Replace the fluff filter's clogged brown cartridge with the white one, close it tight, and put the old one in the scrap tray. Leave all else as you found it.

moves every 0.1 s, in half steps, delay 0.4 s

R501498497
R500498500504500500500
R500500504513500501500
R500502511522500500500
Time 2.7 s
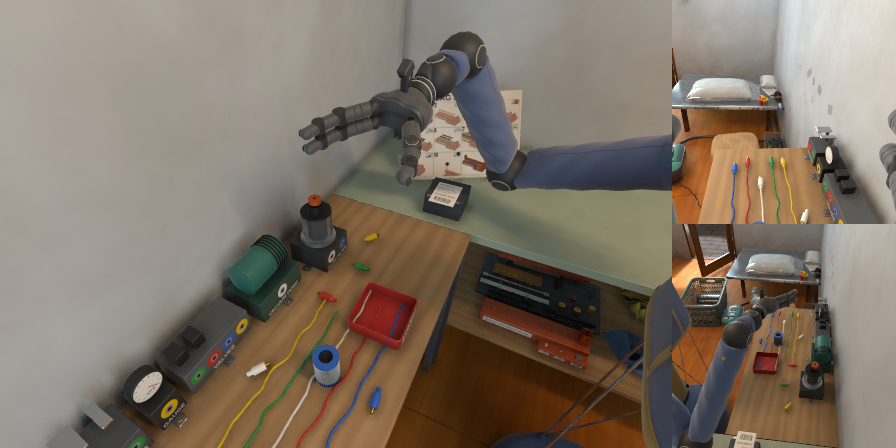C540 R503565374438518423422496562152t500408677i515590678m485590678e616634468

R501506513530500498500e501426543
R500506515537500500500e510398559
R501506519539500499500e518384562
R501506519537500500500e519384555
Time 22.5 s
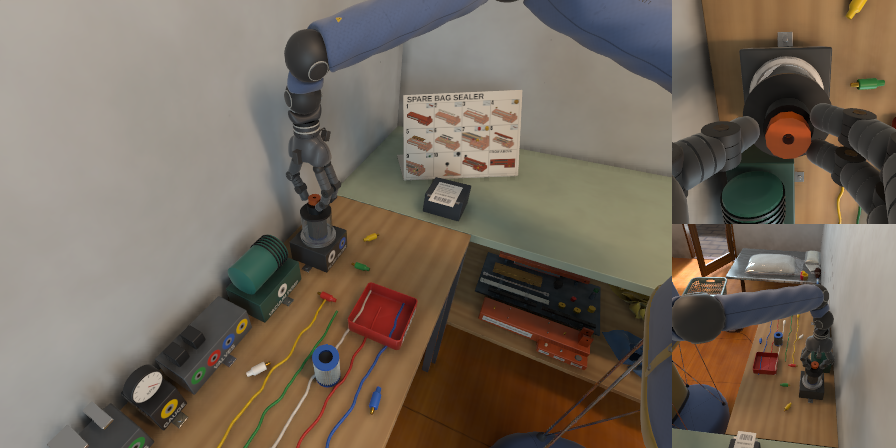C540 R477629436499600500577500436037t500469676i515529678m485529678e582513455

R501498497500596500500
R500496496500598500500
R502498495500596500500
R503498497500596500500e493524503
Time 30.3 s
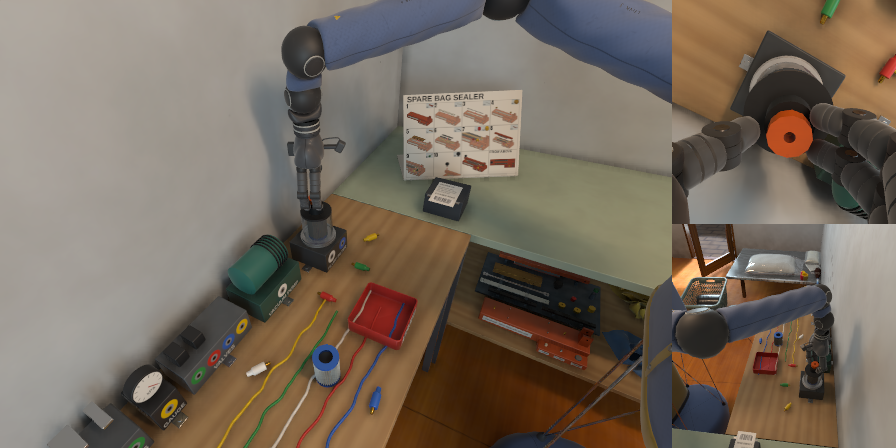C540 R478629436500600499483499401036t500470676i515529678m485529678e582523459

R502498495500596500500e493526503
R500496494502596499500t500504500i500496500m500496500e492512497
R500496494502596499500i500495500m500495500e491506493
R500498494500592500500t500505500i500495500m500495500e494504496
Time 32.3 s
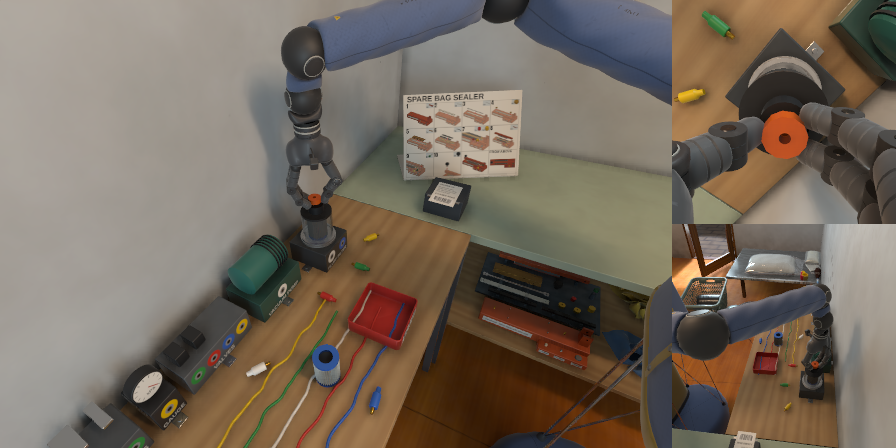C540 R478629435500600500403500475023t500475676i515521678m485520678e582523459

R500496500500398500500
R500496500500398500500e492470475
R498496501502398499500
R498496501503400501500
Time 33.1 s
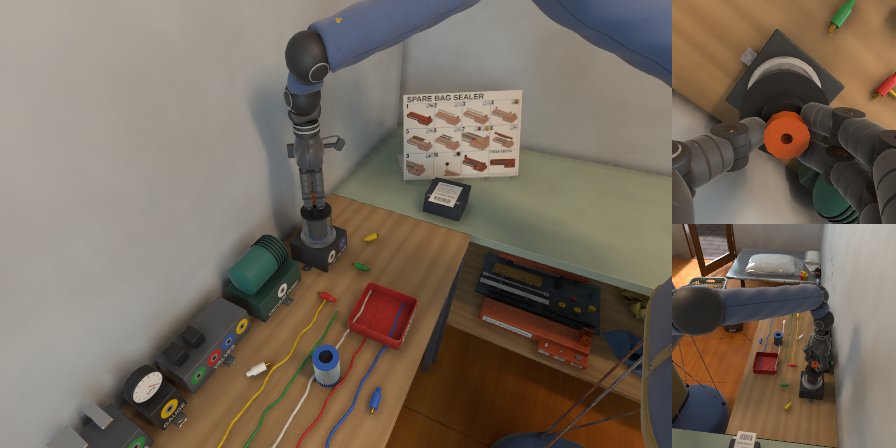C540 R478629436501600499520499402023t500476676i515522678m485521678e582509452

R500496500502392499500e488464457
R500496500501394502500
R500496500501394502500
R502496499501392502500e490468456
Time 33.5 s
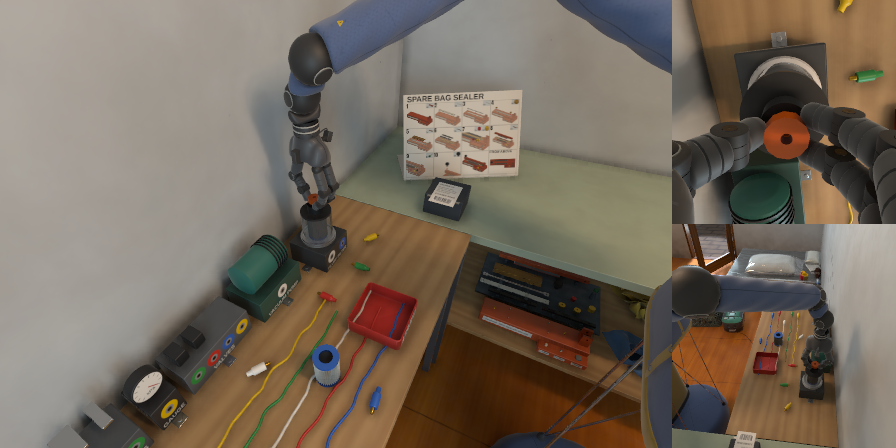C540 R477629435500600499583500445023t500476676i515522678m485521678e582501446

R502496499501396502500
R502496499501404502500
R502496499500406500500e495494487
R502496499500408500500e497506503
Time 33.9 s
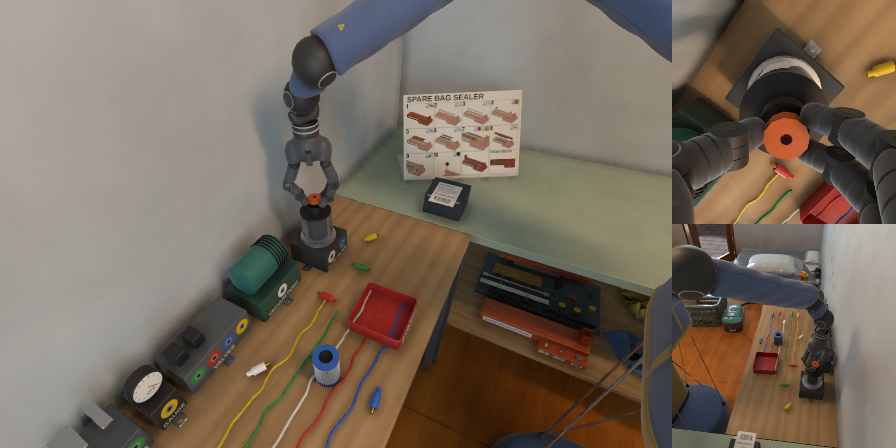C540 R477629435501600500598499521022t500476676i515522678m485521678e580493438

R502496499498408501500e498508505
R502496499498406501500e497508503
R502496499500410500500t500511496i500491496m500492497e497508503
R504496498500440500500t500504499i500497499m500498499
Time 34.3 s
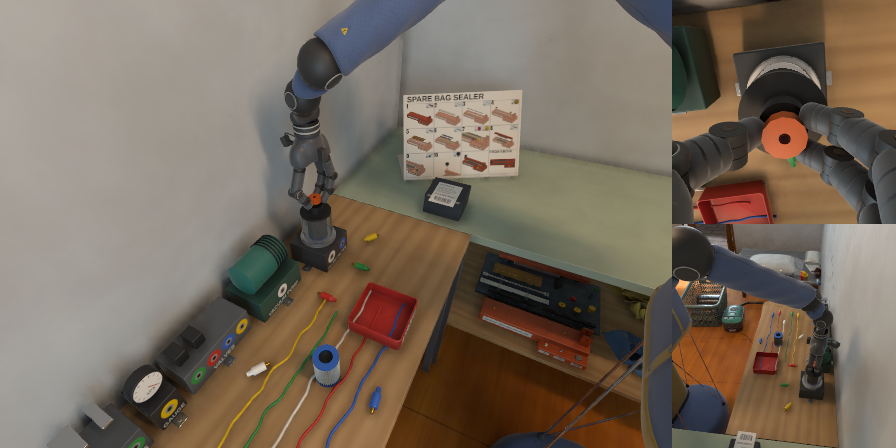C540 R478629435500600500557499582022t500475676i515521678m485519678e579487430

R503496497500472500500t500499500i500501500m500501500e494508502
R501496497500490500500t500498500i500502500m500503500
Rt500497500i500503500m500504500
Rt500496500i500504500m500505500
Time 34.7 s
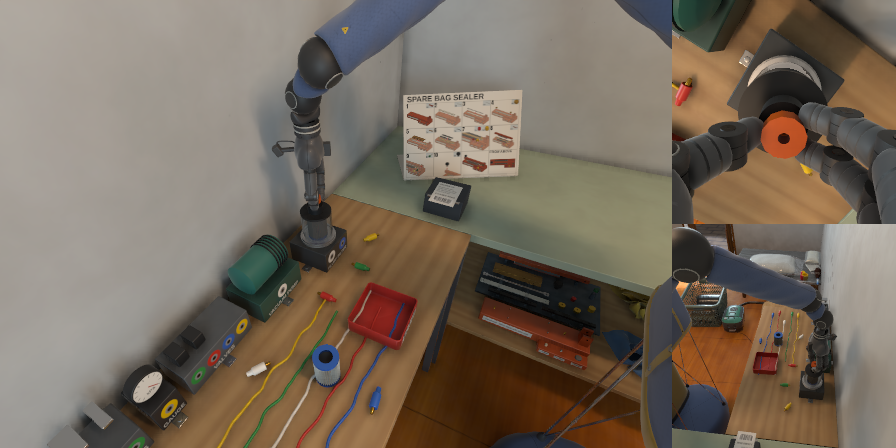C540 R478629435500600500491500600023t500474676i515520678m485519678e579487431

Rt500496500i500507500m500507500
Rt500498500i500505500
R500498496500510500500t500501500
R500498496500550500500t500501500e501532532
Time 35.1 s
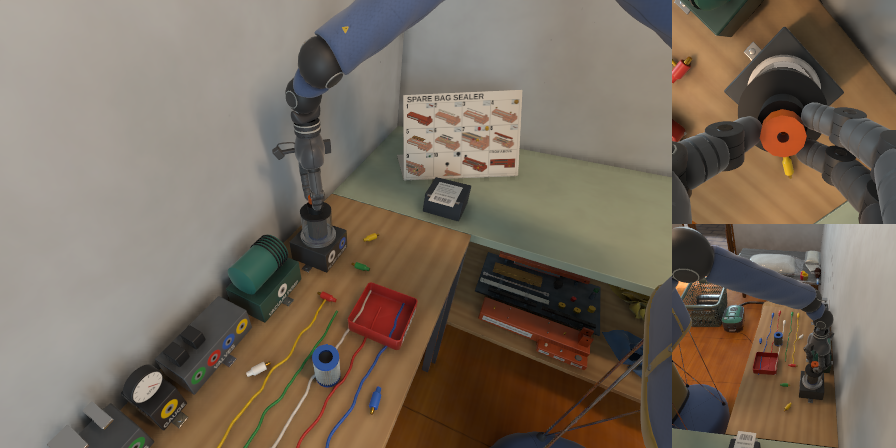C540 R478629435500600500478500598028t500472677i515523678m485521678e580487431

R499498498502590499500
R500498500502606499500
R497496497500608500500
R498496496500608500500
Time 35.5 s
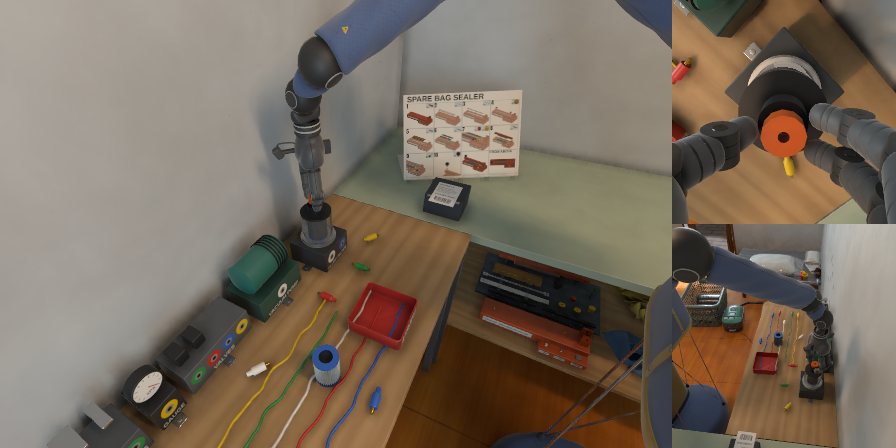C540 R478629435500600500481501598037t500469677i515529678m485528678e580487431

R498498496502608499500m500501501
R499498498502606499500
R499498498502604499500m500501500
R500498500500602500500e495542524
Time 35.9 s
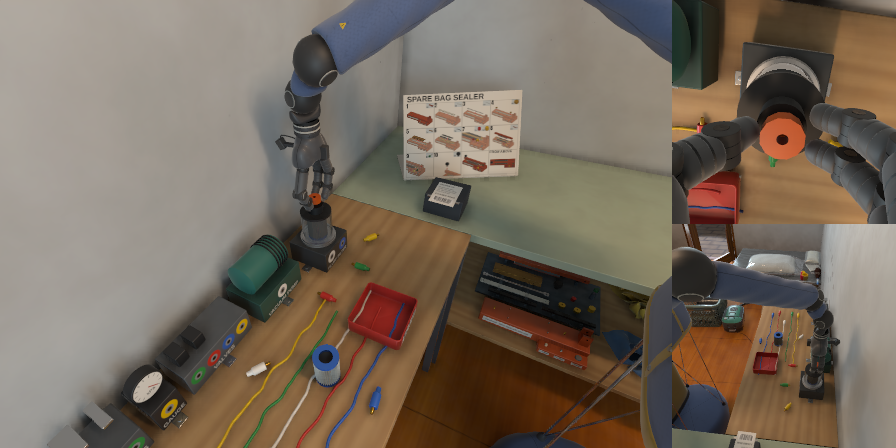C540 R478628435500600499552501586036t500469677i515529678m485528678e581495441

R499498498500602500500
R501498497502602499500
R501498497502604499500
R501498497500602500500e494538518
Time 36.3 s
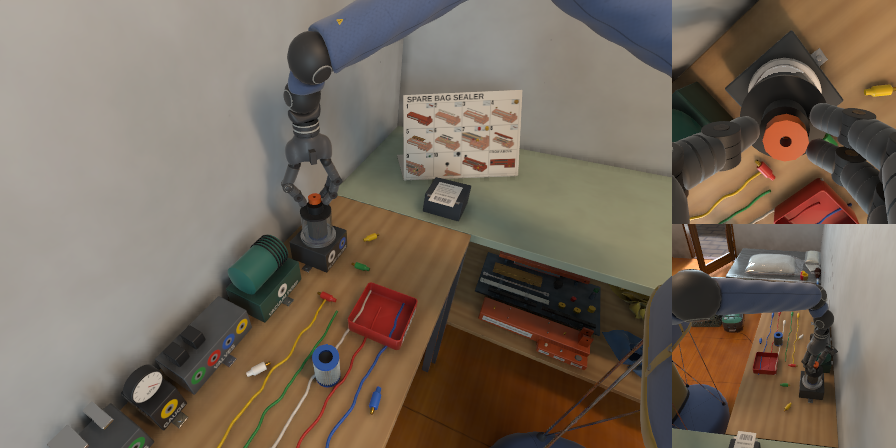C540 R477629436500600500598500522037t500469677i515529678m485529678e582504449

R501498497500600500500
R502496499502596499500
R501498497500598500500
R501498497500600500500e496534510
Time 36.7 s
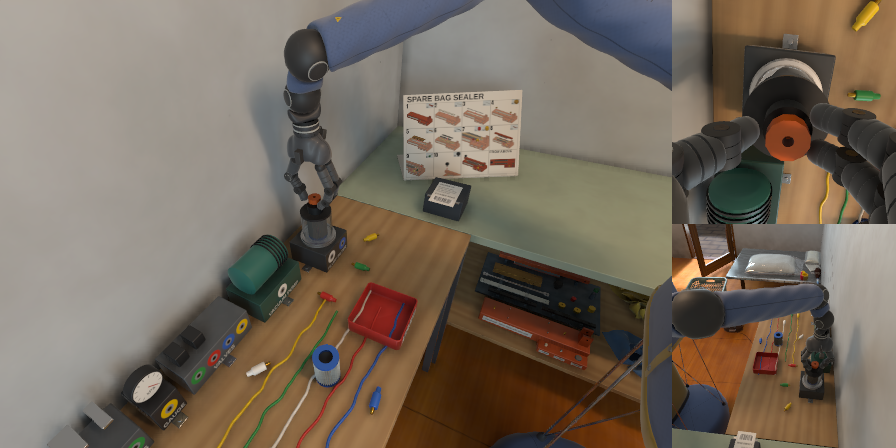C540 R477629436500600500585500447037t500469677i515529678m485529678e582512454

R503498497500598500500
R502496495502598499500
R503496497500598500500
R503498497500598500500e494530507
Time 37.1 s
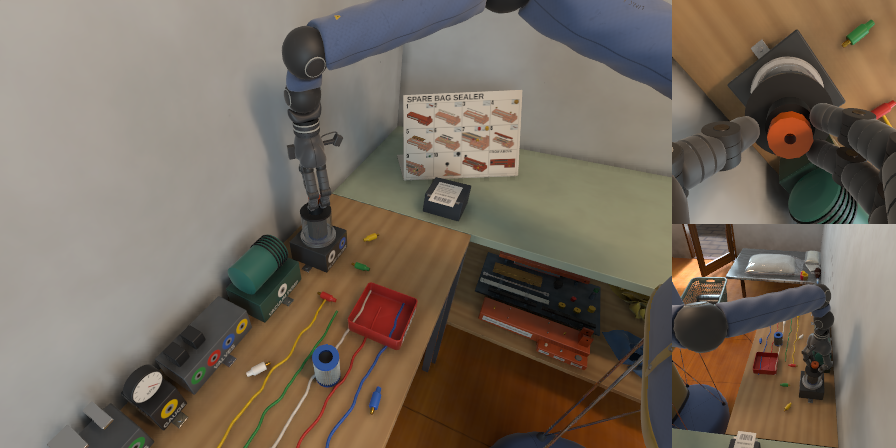C540 R477629436500600500526500403037t500469677i515529678m485529678e582520458

R503498497500598500500
R500498494500596500500
R502500495499596498500e491522499
R500498494500596500500
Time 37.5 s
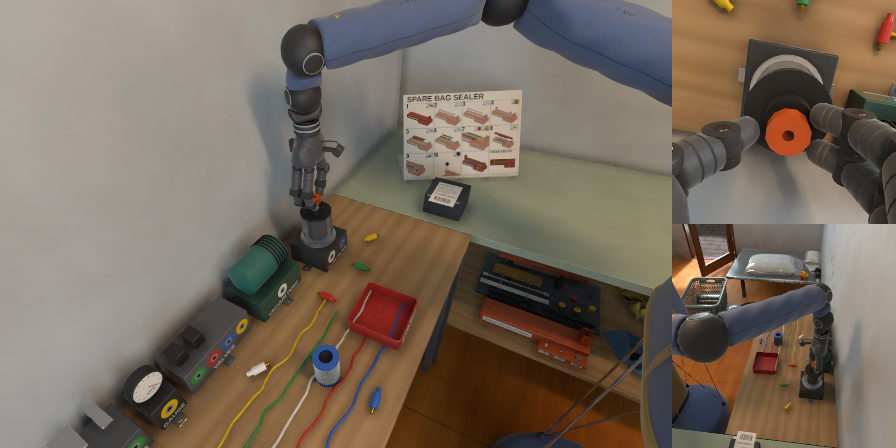C540 R478628436500600500453500412037t500469677i515529678m485529678e583526461

R500496494502594499500t500505500i500494500m500496500e494508496
R502498495500594500500e494502496
R500496496500584500500t500505500i500494500m500496500e496498495
R501498497500554500500t500499500i500494500m500496500
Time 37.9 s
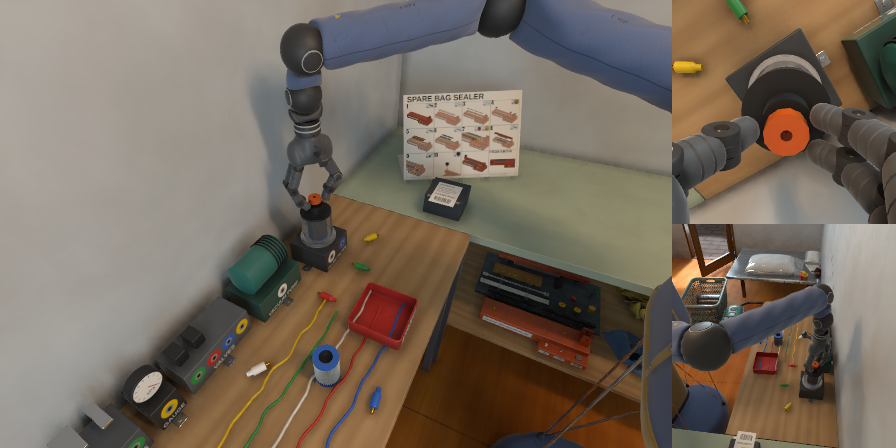C540 R478629436500600500406500467037t500469677i515529678m485529678e582530462

R500496496500524500500t500499500i500494500m500496500e496498495
R500498496500508500500i500499500m500496501
Rm500496500
Rm500495500
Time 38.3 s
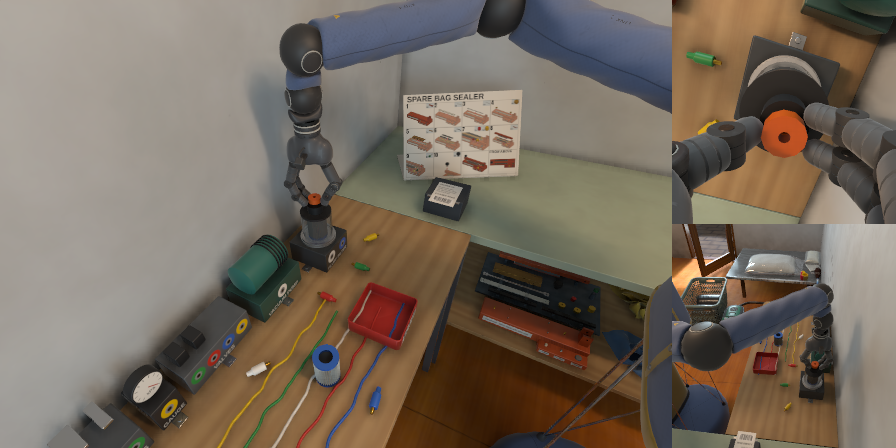C540 R478629436500600500406500534029t500473677i515524678m485526678e582530462

R502496499m500494500
Rt500501500i500498500m500499500
Rt500507498i500494498m500496498
R502496499t500513496i500489496m500492496
